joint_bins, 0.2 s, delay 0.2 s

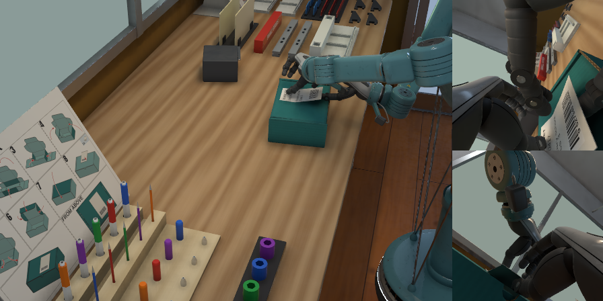R joints 20 0 -59 83 -91 -79 97, 508 -41 101, 87 -27 -40, 36 -20 91, 18, tips 15 28 124, 21 62 126, 5 61 125. L joints 83 12 -106 63 -12 18 67, 580 -91 100, 40 -41 -82, 7 90 -42, 45, tips 14 -17 124, 22 -77 126, 4 -78 125. Torso joints 349. Base. Camera 891 1423 879, -7 -83 -55, -100 8 1

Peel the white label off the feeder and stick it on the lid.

128 128 128 129 128 128 127 46 128 128 128 128 128 128 128 128 128 128 128 128 128 128 128 128 157 129 129 128 128 128 128 128 128 128 128 128 128 128
